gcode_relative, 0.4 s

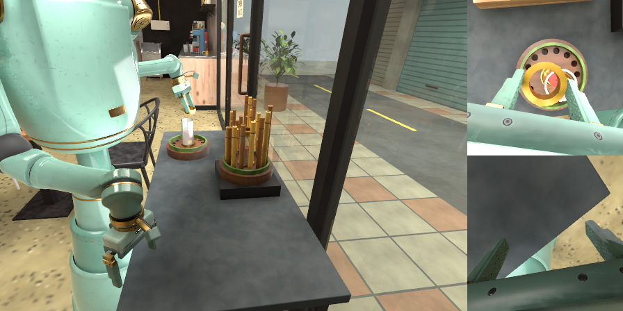R 350 -216 58, 0 0 -100, 0 -100 0, 110. L 68 516 220, 33 9 -94, 22 -98 -2, 59. Base. Camera 721 -544 567, -33 84 -44, 93 38 3

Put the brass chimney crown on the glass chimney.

T2 G91 G1 X1.7 Y-27.8 Z-9.0 A-0.2 B0.0 C-1.5 S49.1
